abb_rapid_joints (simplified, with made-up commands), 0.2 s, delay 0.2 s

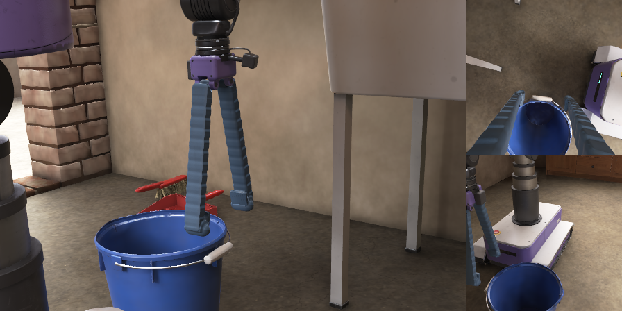R joints -11 89 102 -2 -10 95, 553 104 327, -1 1 -100, -99 -15 1, 136. Torso joints 187. Camera -323 -697 725, 73 64 -23, 64 -76 -5
MoveAbsJ [-10.9,88.9,101.6,-2.5,-10.0,94.9], v10, fine, tool0;
g_MoveTo 136.0;
Set_torso [186.7];

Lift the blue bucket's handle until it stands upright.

MoveAbsJ [-11.0,89.3,101.3,0.4,-10.3,93.1], v60, fine, tool0;
